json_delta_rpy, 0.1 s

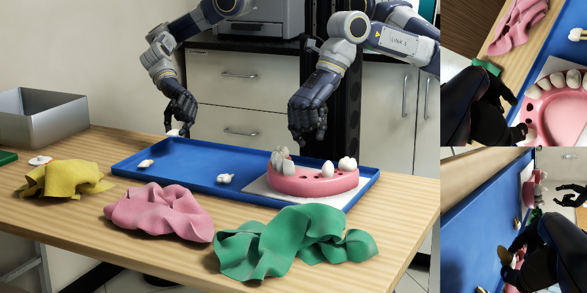R 447 -159 72, 71 17 -68, -22 98 2, 8, tips 15 31 124, 16 64 125, 7 44 69, -10 40 61, -21 39 55. L 504 248 134, -5 11 -99, -89 44 9, 16, tips 15 -25 124, 15 -69 125, 7 -43 71, -10 -41 63, -21 -39 57. Base. Camera 1629 818 560, -77 -55 -33, -57 82 -4

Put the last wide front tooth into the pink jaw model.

{"right": {"position": {"x": 1.0, "y": 10.2, "z": 7.5}, "rotation": {"roll": -0.5, "pitch": -1.7, "yaw": 0.6}, "grip": 0.00, "little": {"little_x": -0.3, "little_y": 0.1, "little_z": -1.2}}, "left": {"position": {"x": 1.9, "y": -13.6, "z": 6.3}, "rotation": {"roll": -0.9, "pitch": 3.3, "yaw": 2.3}, "grip": 0.17, "index": {"index_x": 0.1, "index_y": -1.0, "index_z": 0.0}, "ring": {"ring_x": 0.1, "ring_y": -0.2, "ring_z": 1.4}, "little": {"little_x": -0.5, "little_y": -0.1, "little_z": 1.5}}}
